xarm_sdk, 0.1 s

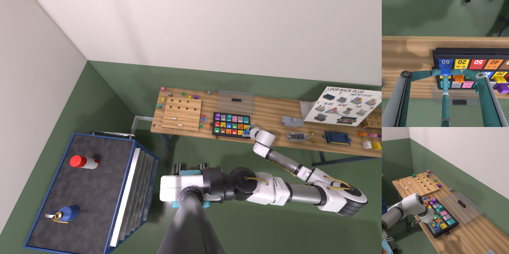R 392 -447 66, 47 -6 -88, 54 81 24, 18, tips 0 -20 198, 17 12 199, -4 3 194. Base. Camera 33 -12 1084, 36 0 -93, -1 -100 -1
arm.set_servo_cartesian([392.3, -447.0, 66.5, 165.0, 24.4, 139.7])
arm.set_gripper_position(88)
arm.move_thumb(0.0, -20.3, 198.2)
arm.move_index(16.8, 12.3, 199.0)
arm.move_middle(-4.4, 3.0, 194.3)
base.move(0.0, 0.0, 0.0)

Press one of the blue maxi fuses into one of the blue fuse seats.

arm.set_servo_cartesian([391.8, -446.1, 60.4, 165.0, 24.3, 139.7])
arm.set_gripper_position(19)
arm.move_thumb(0.0, -11.5, 195.4)
arm.move_index(5.8, -1.7, 194.0)
arm.move_middle(-5.5, 3.0, 195.4)
base.move(-0.1, 0.2, 0.0)
